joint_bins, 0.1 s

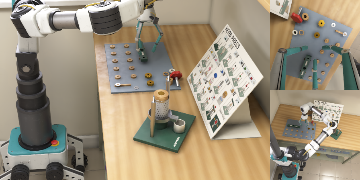R joints 117 41 -104 96 -75 89 62, 533 -133 118, -1 0 -100, -99 16 0, 59, tips 0 -36 200, 31 18 199, -31 18 200. Torso joints 270. Base. Camera 272 -1814 1025, 11 83 -55, 99 -12 2

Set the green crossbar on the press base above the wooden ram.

125 118 128 125 127 124 131 87 128 128 128 128 128 128 128 128 128 128 128 128 128
